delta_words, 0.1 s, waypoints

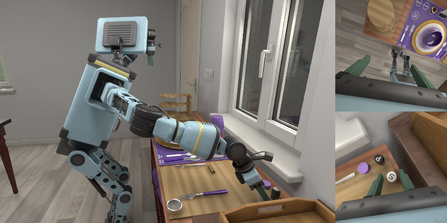R 336 470 549, 57 82 -6, -10 0 -99, 44. L -126 54 1418, 0 100 0, 28 0 -96, 110. Base. Camera 524, 0 29 96, 100 1 0

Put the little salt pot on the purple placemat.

R left 1 down 19 L left 1 tipaway 0 B500500500
